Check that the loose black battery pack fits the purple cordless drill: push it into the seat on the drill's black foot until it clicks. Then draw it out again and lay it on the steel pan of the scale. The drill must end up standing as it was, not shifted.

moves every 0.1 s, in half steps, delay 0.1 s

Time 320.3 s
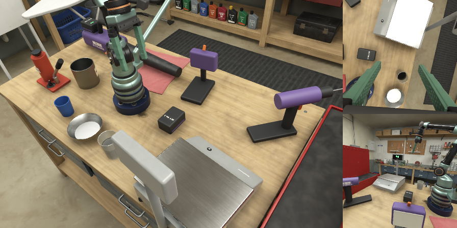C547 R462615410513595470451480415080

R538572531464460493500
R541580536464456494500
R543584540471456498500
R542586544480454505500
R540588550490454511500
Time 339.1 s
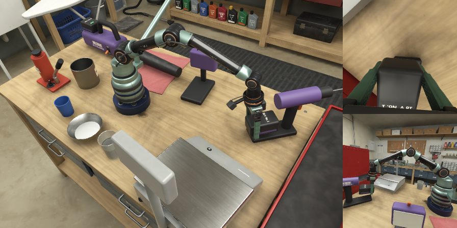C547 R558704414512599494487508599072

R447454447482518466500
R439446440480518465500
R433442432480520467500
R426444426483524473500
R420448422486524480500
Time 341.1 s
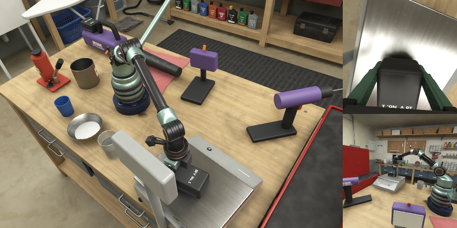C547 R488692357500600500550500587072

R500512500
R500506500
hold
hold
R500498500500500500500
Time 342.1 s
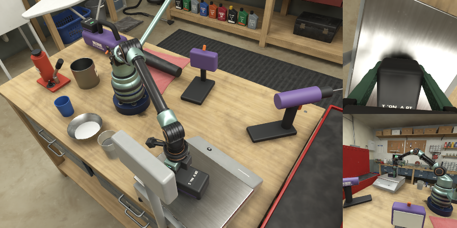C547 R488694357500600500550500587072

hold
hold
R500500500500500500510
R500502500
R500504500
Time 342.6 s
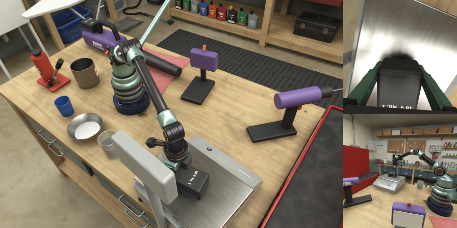C547 R488694357500600500550500587072

R500506500
hold
hold
hold
hold
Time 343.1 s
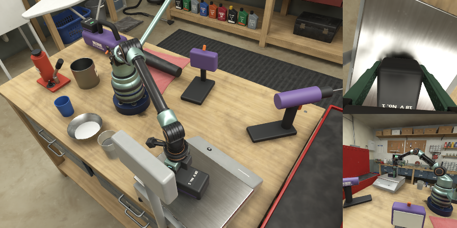C547 R488694357500600499550500587080

R500502500
R500488500
R500468500
R498440501
R498418501497500499500
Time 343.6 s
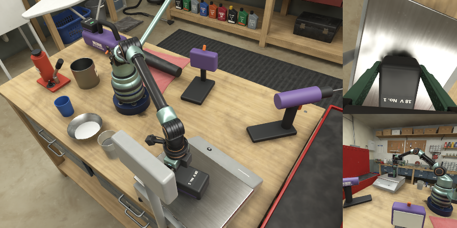C547 R488689357500600500550500587080

R497416503485502491500
R497428508471506485500
R494440511463508482500
R495450513459508477500
R493460514456508476500
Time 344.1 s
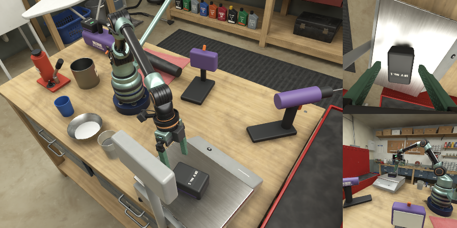C547 R487670359511597477554514583080

R495470513461506478500
R496478511467504482500
R496488506482502489500
R499496503494502496500
hold
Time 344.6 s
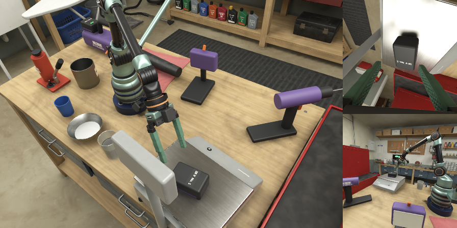C547 R486663362523584450561527574080

R500502500500500500500
hold
hold
hold
hold
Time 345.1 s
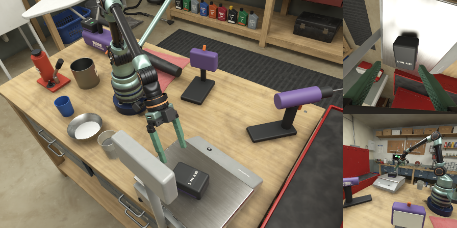C547 R486663362523584450561527574080

hold
hold
hold
hold
hold
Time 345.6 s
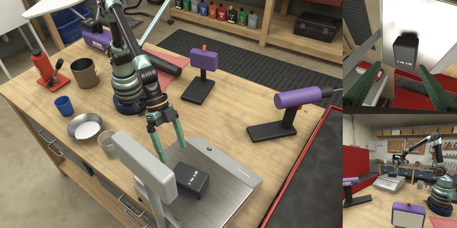C547 R486663362523584450561527574080

done
